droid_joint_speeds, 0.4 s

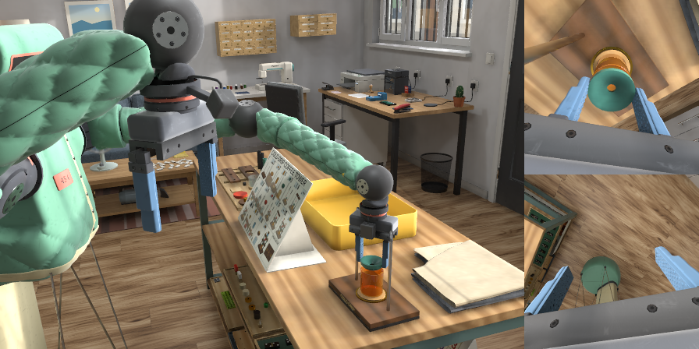R joints 149 81 -120 101 -76 116 -134, 587 -654 520, 0 0 -100, -43 -90 0, 110. L joints 92 7 -103 62 -83 79 -69, 942 -105 128, 0 0 -100, 84 -55 0, 57. Torso joints 650. Base. Camera 707 -1216 742, -3 95 -32, 100 2 -5

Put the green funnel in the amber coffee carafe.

[0.00, 0.00, 0.00, 0.00, 0.00, 0.00, 0.00, 0.00, -0.03, -0.01, -0.01, -0.01, -0.01, -0.02, 0.00, 0.57, 0.000, 0.000, 0.000, 0.000]
